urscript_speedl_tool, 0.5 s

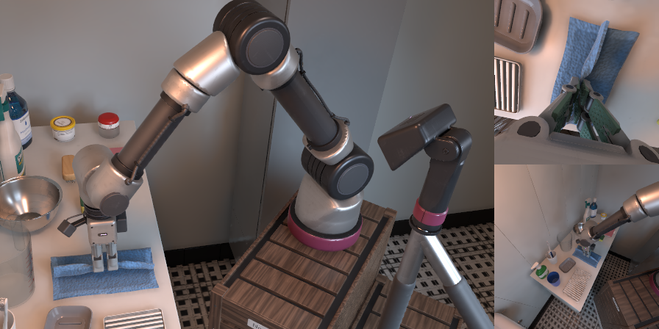R -225 910 873, 0 100 0, -24 0 97, 4. Camera 1783, 5 58 81, 100 -9 0

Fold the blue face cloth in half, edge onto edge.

speedl(in_tool([-0.002, -0.039, 0.041, 0.00, 0.00, 0.00]), a=5)
rq_move(255)
